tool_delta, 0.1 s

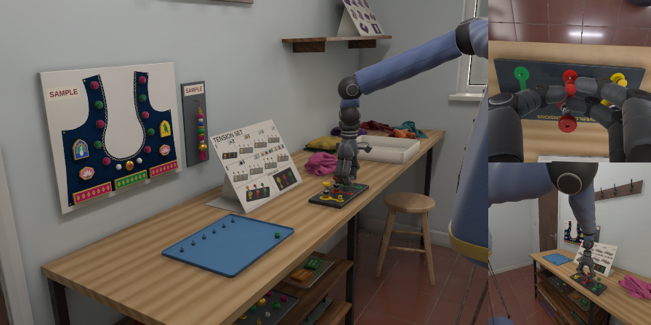R 377 524 1570, 1 100 0, -59 0 -80, 3, tips 0 -15 158, 15 16 161, -15 5 159. Camera 581, -1 26 96, 100 4 0

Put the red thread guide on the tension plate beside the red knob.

R500500519500500500497t500502499i500496499m500500500
